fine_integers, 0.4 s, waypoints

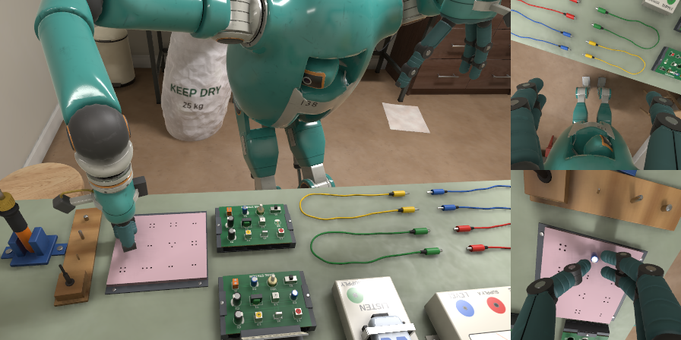R 404 -548 40, -6 -3 -100, -100 -6 6, 12, tips 0 -15 146, 12 14 147, -12 14 146. L 439 -2 297, 0 0 -100, 0 -100 0, 126, tips 0 75 145, 12 -74 147, -12 -74 147. Camera 815 -505 547, -67 32 -68, 37 93 7
40441,-54818,4000,22445,-21088,-348,1202,0,-1513,14553,1152,1429,14667,-1152,1369,14625,43905,-250,29712,31408,7,-7,12610,0,7514,14545,1151,-7403,14656,-1152,-7403,14656

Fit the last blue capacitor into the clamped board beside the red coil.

40450,-54768,3129,22569,-20903,-410,1123,0,-1506,14558,1151,1442,14663,-1151,1338,14646,43914,-250,29705,31409,6,-11,12610,0,7514,14545,1152,-7403,14656,-1152,-7403,14656
